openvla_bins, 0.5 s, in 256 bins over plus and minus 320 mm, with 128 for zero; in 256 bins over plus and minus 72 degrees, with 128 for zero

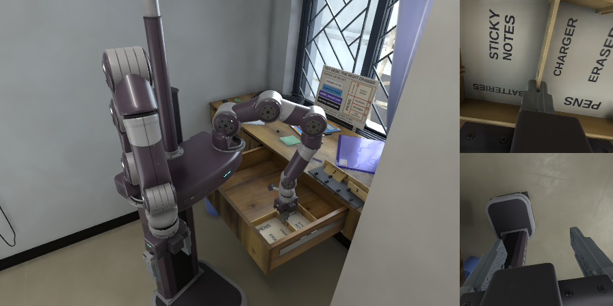R -153 285 732, 1 85 53, -64 41 -65, 94. L 243 297 1252, 2 85 52, -86 28 -42, 3. Base. Camera 1696, -1 -84 -54

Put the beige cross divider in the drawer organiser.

128 128 128 128 128 128 255 128 128 128 128 128 128 54 128 128 128
